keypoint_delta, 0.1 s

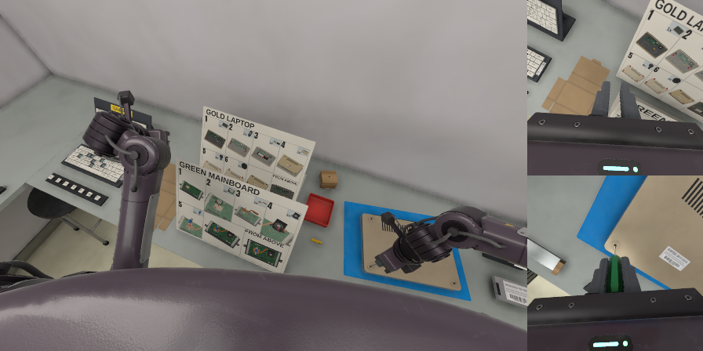R 355 692 128, 0 100 0, 89 0 46, 17. L -288 484 401, -1 83 56, 100 0 1, 14. Base. Camera 813, 0 85 52, 100 0 0

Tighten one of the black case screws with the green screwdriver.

R501502500512499518487499482 L500500500 B500500500
